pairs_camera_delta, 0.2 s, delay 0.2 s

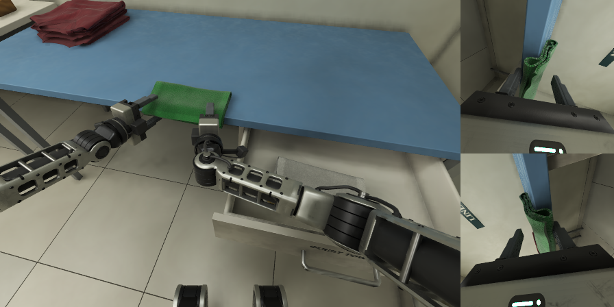R -57 -107 608, -4 -67 74, -4 74 67, 60. L -228 -138 632, 47 -58 67, 4 -74 -67, 60. Base. Head 0 52. Camera 1222, 0 -62 -79

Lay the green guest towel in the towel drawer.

R: position x=-1 y=+4 z=-9 rotation rx=+0.0 ry=+0.3 rz=+0.4 grip=-12 | L: position x=-2 y=+4 z=-9 rotation rx=+0.1 ry=+0.0 rz=+0.0 grip=-12 | base forward=+0 left=+0 turn_left=+0.0
